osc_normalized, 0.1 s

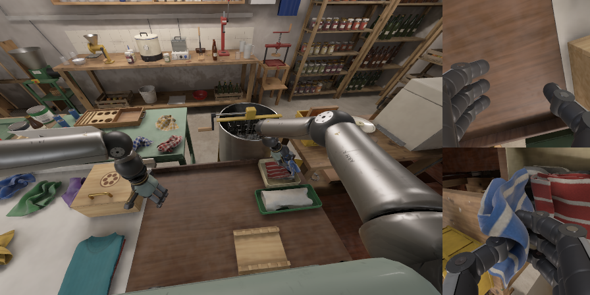R 618 -439 112, 1 -62 -79, -1 79 -62, 2, tips 0 -7 143, 23 7 145, 0 12 147, -23 6 145. L 441 249 176, -1 2 -100, 38 93 2, 60, tips 0 40 145, 23 -37 147, 0 -37 147, -23 -38 147. Base. Camera 136 -8 777, 68 -8 -73, -11 -99 0

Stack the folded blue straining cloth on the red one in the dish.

[0.001, 0.017, -0.025, 0.000, 0.000, 0.000, 1.00, 0.000, 0.000, 0.000, 0.000, 0.000, 0.000, 0.000, 0.000, 0.000, 0.000, 0.000, 0.000, 0.000, 0.000, 0.000, 0.000, 0.000, 0.000, 0.05, 0.000, 0.000, 0.000, 0.000, 0.000, 0.000, 0.000, 0.000, 0.000, 0.000, 0.000, 0.000, 0.000, 0.000, 0.000]
